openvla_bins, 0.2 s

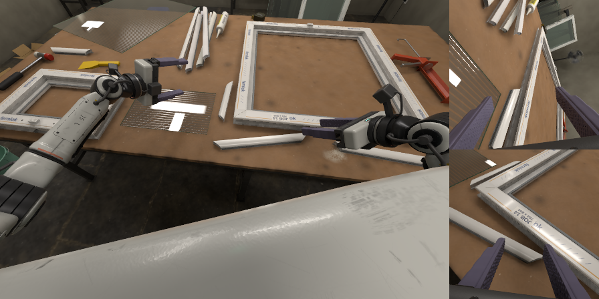R 285 -71 535, -33 -16 93, 89 -39 24, 64. L -159 -264 625, 57 -43 70, 29 -69 -66, 104. Base. Head -13 58. Camera 544, 0 -53 -85

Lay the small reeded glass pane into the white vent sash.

128 128 128 128 128 128 127 124 135 139 132 96 166 207 128 128 128 128 128
